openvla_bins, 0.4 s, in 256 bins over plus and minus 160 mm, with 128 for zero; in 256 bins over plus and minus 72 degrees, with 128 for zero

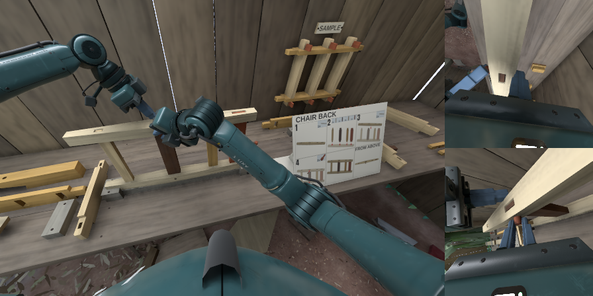R -177 -41 475, -68 7 73, 68 41 60, 15. L -213 -96 515, 43 56 71, -25 -68 69, 0. Base. Head 0 43. Camera 576, 0 -73 -68

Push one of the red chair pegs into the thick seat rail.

128 132 123 128 127 127 0 127 124 132 129 127 128 0 128 128 128 128 128
